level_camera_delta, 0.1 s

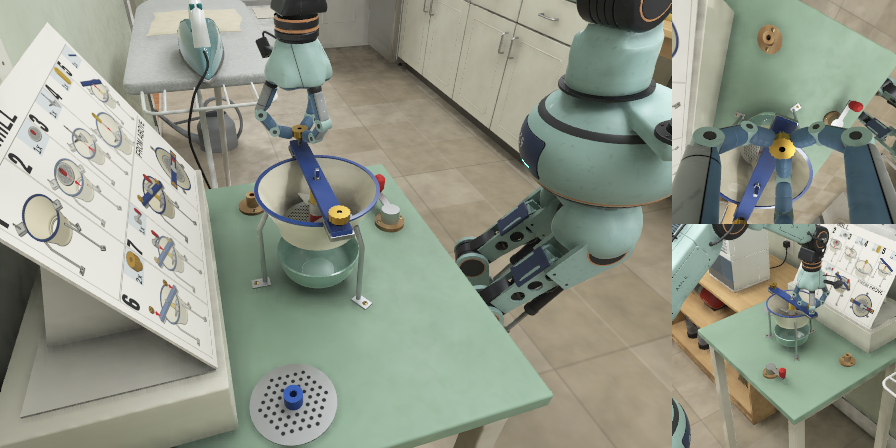R -48 326 627, 1 100 0, 99 -1 16, 19, tips 0 -19 132, 15 8 131, -15 8 131. Camera 1263, 1 62 78, 100 -2 0

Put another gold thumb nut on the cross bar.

R500505500500500500485t500507497i492495495m508495495
